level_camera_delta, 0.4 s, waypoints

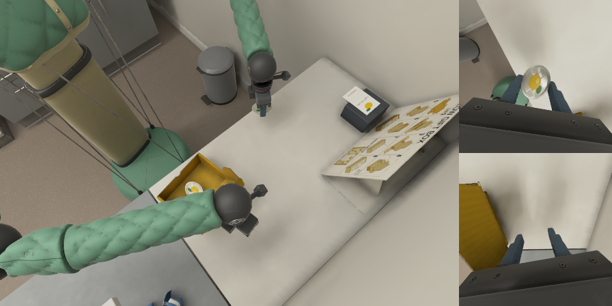R -50 791 154, 0 100 0, 78 0 -63, 50. L 38 850 586, 1 100 0, 9 0 -100, 52. Base. Camera 967, -9 90 43, 100 10 0

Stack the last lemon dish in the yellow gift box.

R500500500 L400501389500539500487 B500500500
